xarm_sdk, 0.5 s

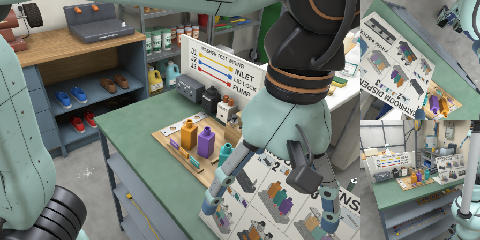R 202 -281 402, 0 0 -100, 0 100 0, 142, tips 0 -82 147, 71 41 147, -71 41 147. Base. Camera -49 -336 679, 63 51 -59, 63 -78 1
arm.set_servo_cartesian([202.0, -281.3, 402.0, -180.0, 0.0, 180.0])
arm.set_gripper_position(850)
arm.move_thumb(0.0, -81.8, 146.7)
arm.move_index(70.7, 40.8, 146.7)
arm.move_middle(-70.7, 40.8, 146.7)
base.move(0.0, 0.0, 0.0)

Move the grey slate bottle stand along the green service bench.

arm.set_servo_cartesian([201.9, -280.7, 402.3, -179.9, 0.0, 180.0])
base.move(14.3, -44.6, 0.0)
